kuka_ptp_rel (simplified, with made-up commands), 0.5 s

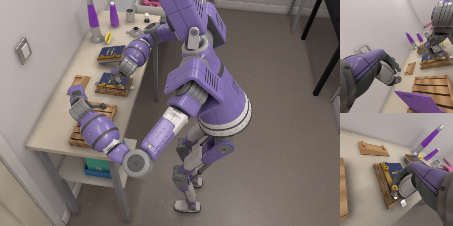R joints 77 33 -80 117 29 -115 119, 440 -122 911, 1 0 -100, 68 -73 1, 15, tips 14 31 125, 25 60 126, 6 61 125, -10 43 56. L joints 64 56 -40 107 95 -44 -28, 518 128 1056, 24 -39 -89, -47 75 -46, 13, tips 15 -33 124, 24 -61 125, 7 -61 125, -10 -40 66. Torso joints 476. Base. Camera 27 939 2012, 8 -64 -77, -99 -15 2

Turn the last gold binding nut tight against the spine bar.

R: PTP_REL {A1 5.53, A2 17.30, A3 -8.18, A4 9.25, A5 -1.61, A6 37.85, A7 -37.27}
R: GRIP(26.8)
R: SET_thumb({thumb_x 0.6, thumb_y -5.4, thumb_z -0.8})
R: SET_index({index_x -0.5, index_y 7.6, index_z -0.9})
R: SET_middle({middle_x 0.0, middle_y 7.5, middle_z -0.7})
R: SET_ring({ring_x 0.0, ring_y -1.4, ring_z 5.6})
L: PTP_REL {A1 -0.16, A2 -0.07, A3 -0.04, A4 -0.21, A5 0.12, A6 0.04, A7 -0.26}
